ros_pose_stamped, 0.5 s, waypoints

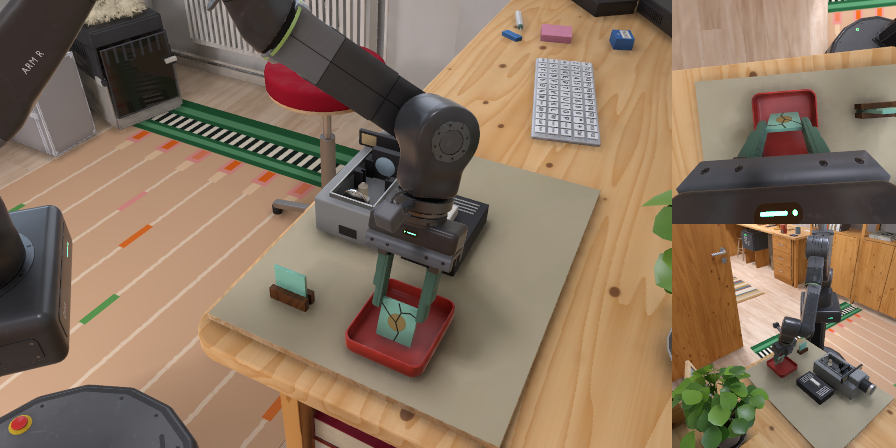R 596 -232 75, -23 -22 -95, -68 73 0, 49. Base. Camera 366 -717 642, 22 74 -63, 95 -30 -2
pose: {position: {x: 0.5962, y: -0.2320, z: 0.0755}, orientation: {x: 0.362, y: -0.918, z: 0.060, w: 0.152}}
gripper: {position: 0.0489}
base: {forward: 0.0000, left: 0.0000, turn_left: 0.000}

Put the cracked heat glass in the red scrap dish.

pose: {position: {x: 0.6164, y: -0.2138, z: 0.0422}, orientation: {x: 0.367, y: -0.929, z: 0.013, w: 0.031}}
gripper: {position: 0.0432}
base: {forward: 0.0000, left: -0.0002, turn_left: 0.000}
